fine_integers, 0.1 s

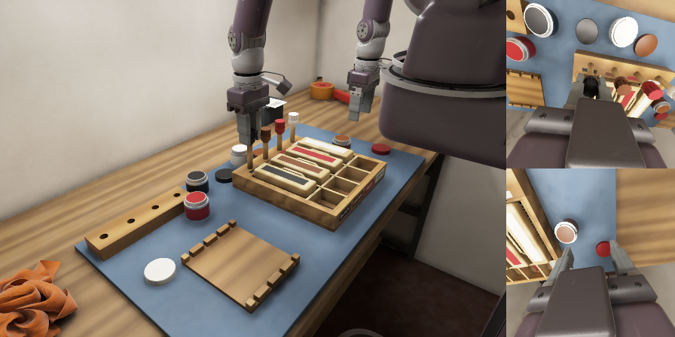R 344 -313 930, 1 0 -100, 0 -100 0, 70. L 470 29 943, -1 0 -100, 1 -100 0, 27. Base. Camera -7 579 1276, 56 -66 -50, -77 -64 -2
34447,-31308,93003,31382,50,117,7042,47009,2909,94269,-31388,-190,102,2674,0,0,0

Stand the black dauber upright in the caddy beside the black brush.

35435,-28296,93402,31380,-771,101,7042,47012,2875,93186,-31404,-194,58,0,-6,9,-3
